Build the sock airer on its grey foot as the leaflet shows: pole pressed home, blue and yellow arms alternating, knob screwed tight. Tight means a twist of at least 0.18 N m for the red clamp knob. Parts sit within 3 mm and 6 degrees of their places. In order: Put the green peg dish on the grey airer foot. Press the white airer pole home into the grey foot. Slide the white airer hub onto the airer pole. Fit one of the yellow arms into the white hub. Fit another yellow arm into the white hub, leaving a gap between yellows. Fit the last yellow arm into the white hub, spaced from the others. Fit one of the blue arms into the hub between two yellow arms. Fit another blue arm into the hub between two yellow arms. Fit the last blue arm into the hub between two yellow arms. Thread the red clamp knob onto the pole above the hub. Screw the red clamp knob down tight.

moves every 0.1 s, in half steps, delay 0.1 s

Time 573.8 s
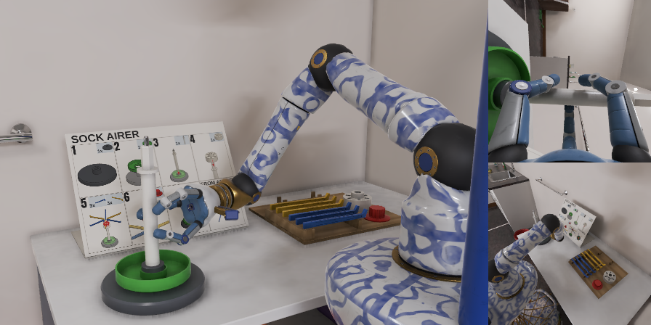C513 R454580468433501426466411530048t500471647i525515646m468518646e542512506

Ri502501500m500501500
Rm501500500
Rm501499500
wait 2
R525498527t500494500i505503500m495503500
R550496553506502496500t500489500i510506500m490506500
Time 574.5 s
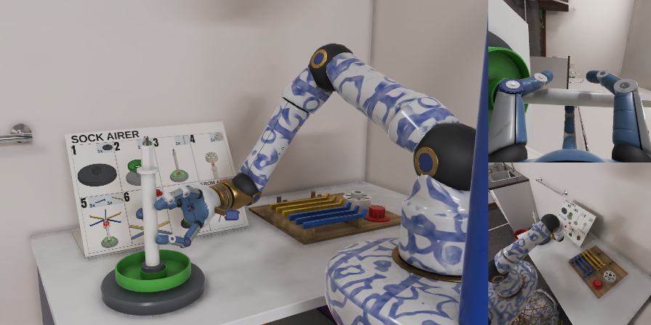C513 R454580468433501426466411530059t500463647i533519646m468519647e542512506

R567486565522508478500t500484500i514508501m485509500
R574476563539514458500t500484500i514508500m485508500
R578470564546520450500m490505500
R579470567546524450500
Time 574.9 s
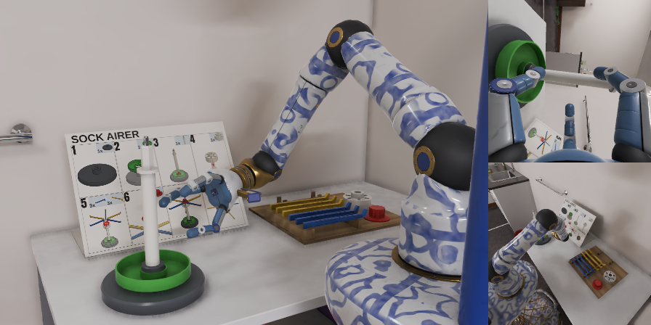C513 R467578481431523432453414518089t500447647i545526647m455526647e552497501

R581474572546530450500
R585478573546534450500
R588480578543536453500
R590482583540540456500
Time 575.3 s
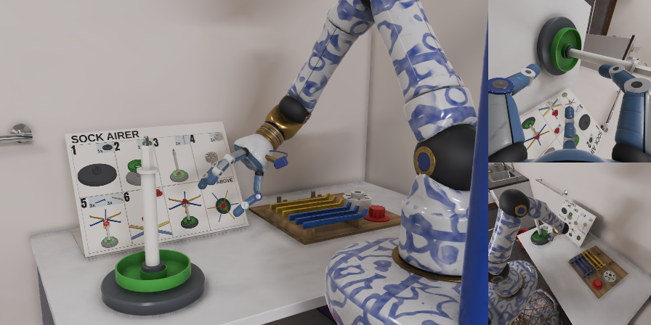C513 R485574497435566462427432505100t500442647i550529646m450528647e560473477

R593488586536544461500
R593492586530544466500
R593496588522544472500
R592500590518546477500
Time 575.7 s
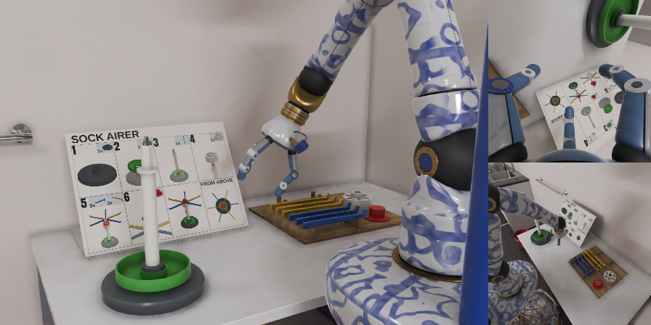C513 R505572516451587500414451515100t500442647i550529646m450528647e566465462

R592504590515548482500
R592508590514550484500
R592512592515550488500
R592514592513550494500
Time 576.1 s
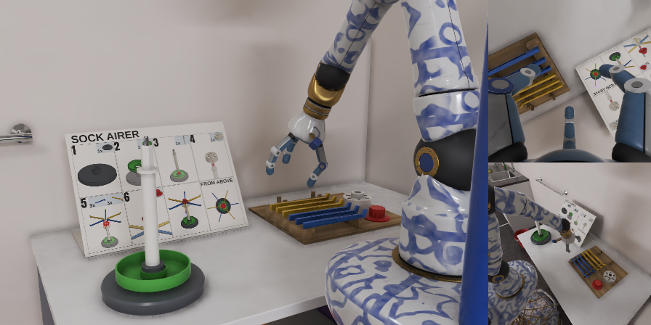C513 R525573536467592523417460540100t500442647i550529646m450528647e567465461

R592518592507552498500
R591520594502552501500
R588524595495552503500
R588528595489552507500e478544577
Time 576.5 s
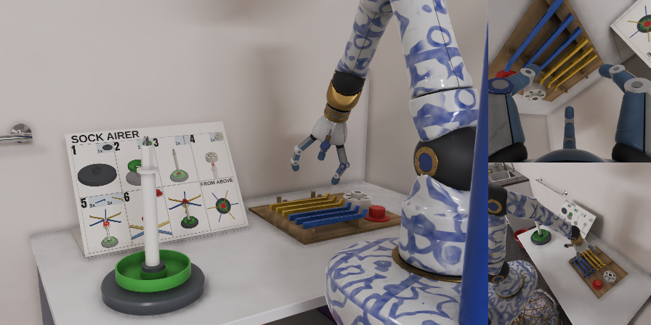C513 R544577557480591537437459566100t500442647i550529646m450528647e565469471

R588530595482554509500e481558589
R587534594478554509500
R581538592476554509500
R573540584474552508500
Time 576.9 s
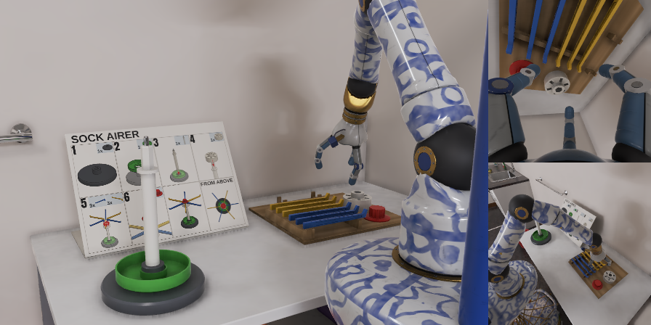C513 R563583577489595530470468590100t500442647i550529646m450528647e562481490

R556540565477542505500
R539536547484532503500
R521530524493518502500
R506524508
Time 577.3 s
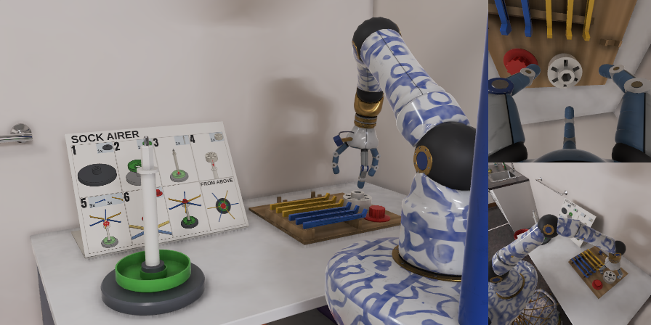C513 R576592592492598515502485599100t500442647i550529646m450528647e564501507

R500514500
R498506499
R500502500
hold
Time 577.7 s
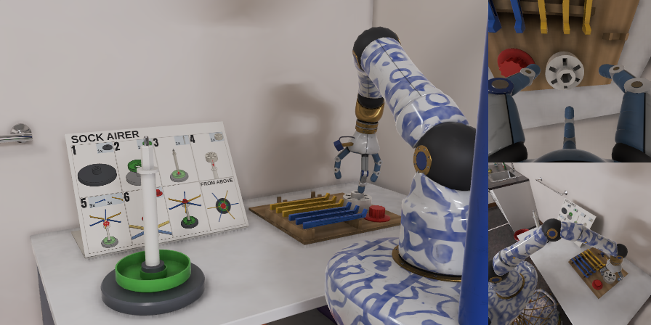C513 R576595593492599515504485599100t500442647i550529646m450528647e565504509

R500500500
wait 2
R502520501
R502540501
R502544501
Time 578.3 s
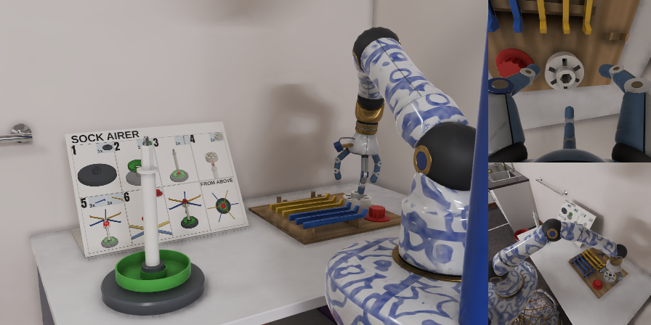C513 R577597593492599515504485599100t500442647i550529646m450528647e565505510

R503538499
R501532498
R500528500
R500526500
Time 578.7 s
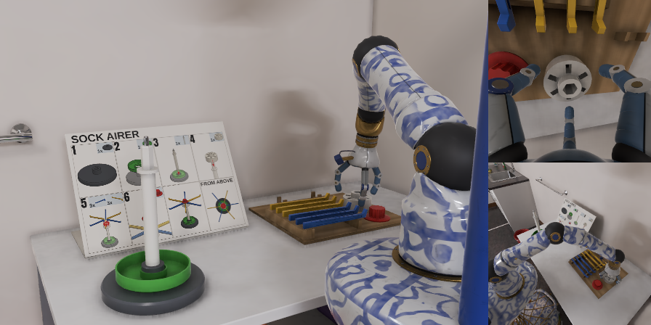C513 R577606593492599515504485599100t500442647i550529646m450528647e566509512

R500522500
R500514500
hold
hold
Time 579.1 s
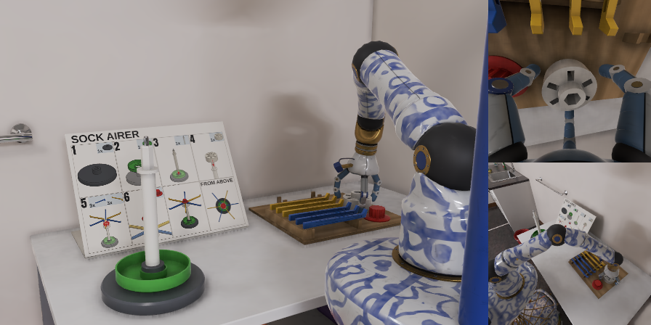C513 R577610593492599515504485599100t500442647i550529646m450528647e566511513

Rt500507500i495497500m504498500
hold
hold
Ri495497500m504498500
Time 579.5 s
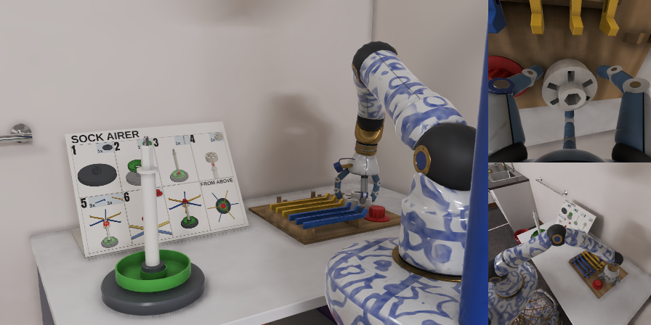C513 R577610593492599515504485599091t500447647i546527646m453527647e566511513

Rt500501500i495497500m504498500
Rm504498500
Rt500504500i496497500m504498500
Rt500505500i496497500m504498500
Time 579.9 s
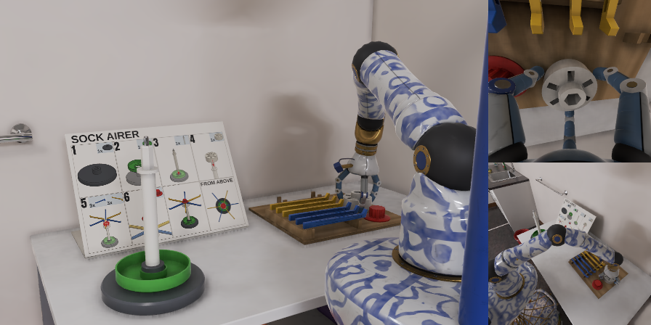C513 R577610593492599515504485599084t500448647i542524646m457525647e566511513

Rt500505500i496498500m504498500
Rt500499500i500500501m504498500
Rt500506499i492496499m508496499
Rt500513499i484491497m516491497
Rt500519497i476487493m522487494
Ri478487494
hold
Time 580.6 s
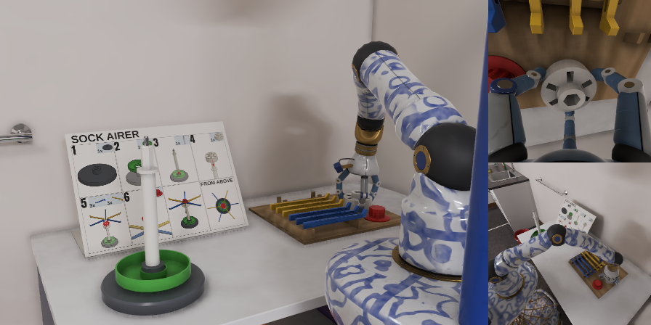C513 R577611593492599515504485599077t500452647i539523646m460523647e566511513

hold
R500470500502498501500
R499438497504496501500
R488410492509488503500
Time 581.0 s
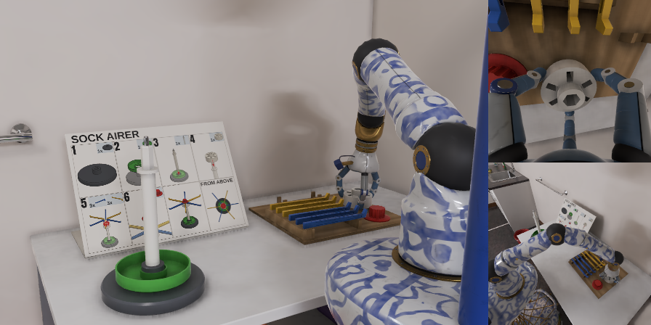C513 R577606593492598516503484599076t500452646i539522646m460523647e566510512

R472398484514482503500e489422452
R448398472516480503500
R427410459514478503500
R414426448515478501500
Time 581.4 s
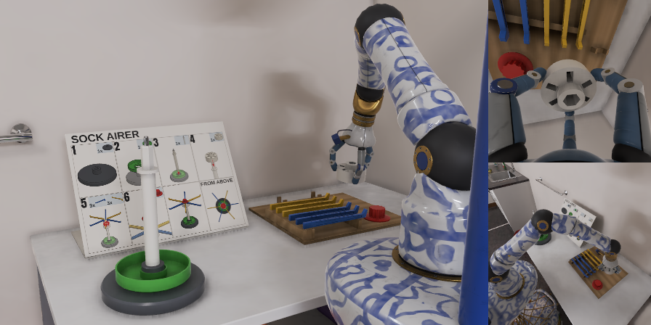C513 R568585588487596525491474596076t500452646i539522646m460523646e564494502

R406440441513478500500
R401452435511478499500
R403458432509480499500
R403460430507480498500
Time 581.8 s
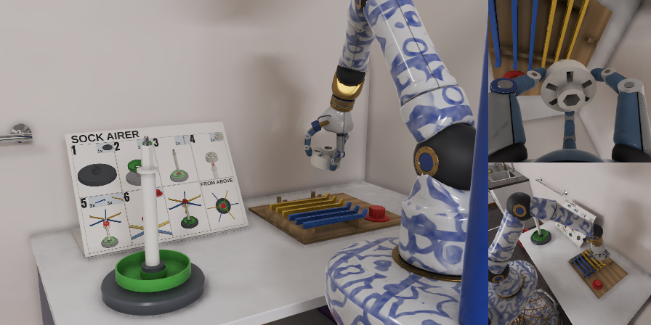C513 R548573575482593532476464590076t500452646i539522646m460523646e559478485

R405460426505480497500
R407462425503480497500
R408462423502480494500
R408460423502480494500
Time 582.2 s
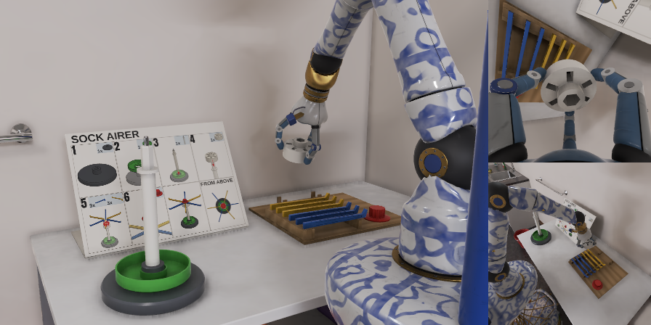C513 R528565559480592534462461584076t500452646i539522646m460523646e557470469

R408460421499482496500
R411460420499482496500
R413458418499480496500
R416456417499480496500
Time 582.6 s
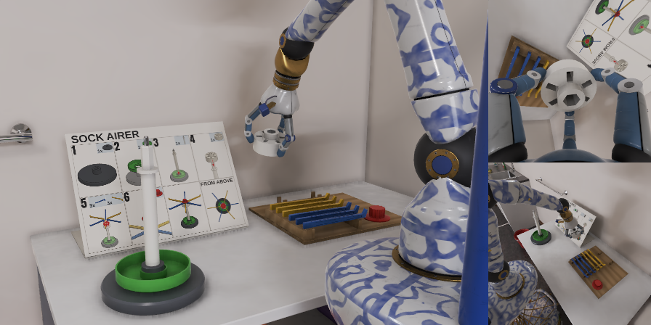C513 R509556541479592532449461577076t500452646i539522646m460523646e557465456

R416456417497482495500
R417454415494482494500
R419454416491482495500
R421452415489482494500
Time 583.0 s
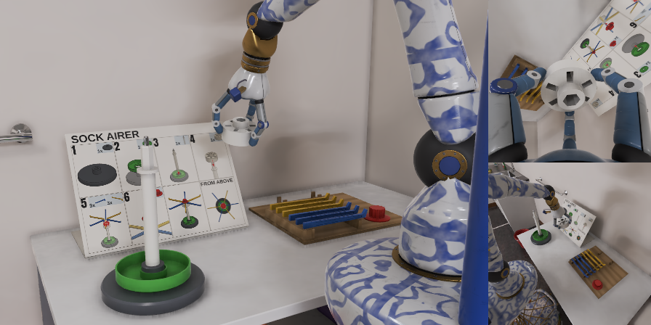C513 R491546522478594527437465570076t500452646i539522646m460523646e559464449

R421452415487482494500
R424452413485480493500
R425452414485480493500i479486494
R429454415483482494500e458512494
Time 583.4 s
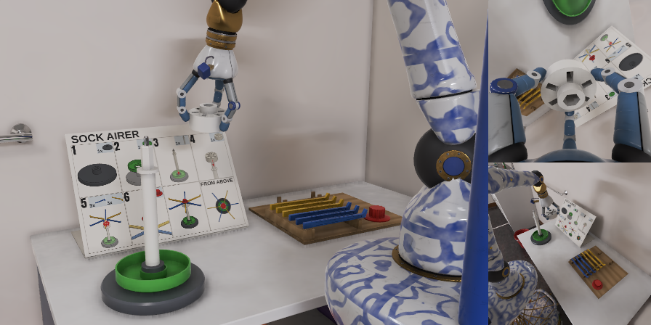C513 R473534500481597515425476562076t500452646i539522646m460523646e553465447

R434462421483484494500
R444476433486486497500
R460490451490490499500
R475502468
